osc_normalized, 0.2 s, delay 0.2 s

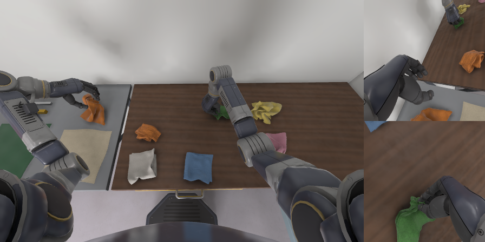R 554 -178 849, 11 -57 -81, -15 80 -58, 0, tips 15 38 124, 22 52 126, 4 49 126, -13 47 122, -28 49 109. L 495 372 1002, 15 -19 -97, -61 75 -25, 40, tips 15 -19 125, 21 -74 126, 4 -75 125, -12 -75 122, -28 -77 109. Base. Head 0 57. Camera 104 1 1471, 54 0 -84, 0 -100 0

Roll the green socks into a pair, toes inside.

[-0.003, 0.029, 0.014, -0.164, -0.035, -0.003, 0.99, 0.000, 0.000, 0.000, 0.000, 0.000, 0.000, 0.000, 0.000, 0.000, 0.000, 0.000, 0.000, 0.000, 0.000, 0.000, 0.000, 0.000, 0.000, 0.000, 0.000, 0.000, 0.18, 0.000, 0.000, 0.000, 0.000, 0.000, 0.000, 0.000, 0.000, 0.000, 0.000, 0.000, 0.000, 0.000, 0.000, 0.000, 0.000, 0.000, 0.000, 0.000, 0.000]
